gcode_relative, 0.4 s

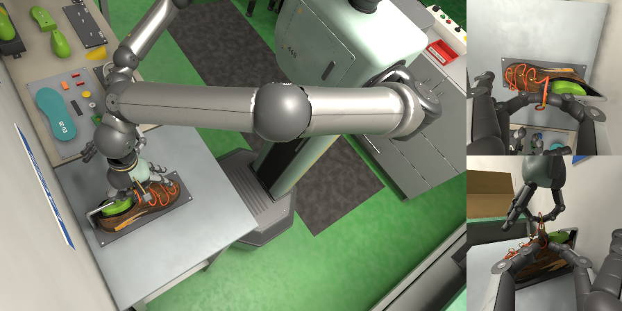R 590 -91 972, 32 95 -6, 95 -31 8, 12, tips 0 -15 144, 23 102 129, 0 14 147, -23 102 129. L 616 19 981, -6 13 -99, 100 1 -6, 2, tips 0 12 129, 23 -84 142, 0 -7 131, -23 -89 140. Base. Camera 713 324 1779, -41 -30 -86, -82 54 20

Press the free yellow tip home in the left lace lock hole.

T1 G91 G1 X0.0 Y0.0 Z0.0 A0.0 B0.0 C0.0 S12.3
T2 G91 G1 X0.7 Y-0.1 Z-5.8 A0.0 B0.0 C0.0 S0.0
